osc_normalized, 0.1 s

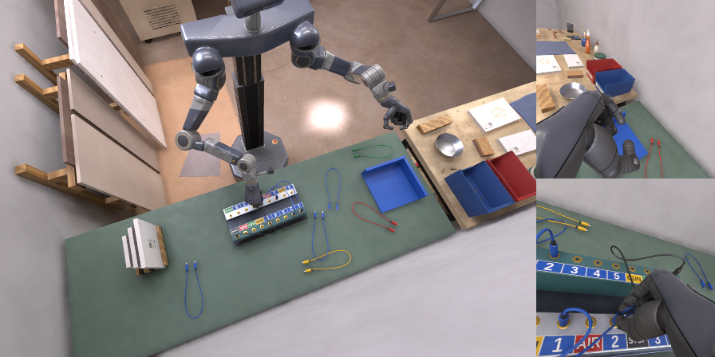R 574 -156 950, 15 22 -96, 93 -37 6, 0, tips 15 36 124, 16 55 126, 6 43 72, -10 40 65, -21 40 58. L 560 430 1279, 73 -23 -64, -30 -95 0, 14, tips 17 -26 106, 18 -67 108, 6 -43 74, -10 -41 66, -22 -39 59. Base. Camera 875 -243 2131, -32 13 -94, 34 94 1

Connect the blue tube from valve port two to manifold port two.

[-0.003, 0.000, -0.020, -0.013, 0.004, 0.000, 1.00, 0.000, 0.000, 0.000, 0.000, 0.000, 0.000, 0.000, 0.000, 0.000, 0.000, 0.000, 0.000, 0.000, 0.000, 0.000, 0.000, 0.000, 0.000, 0.000, 0.000, 0.000, 0.70, 0.000, 0.000, 0.000, 0.000, 0.000, 0.000, 0.000, 0.000, 0.000, 0.000, 0.000, 0.000, 0.000, 0.000, 0.000, 0.000, 0.000, 0.000]
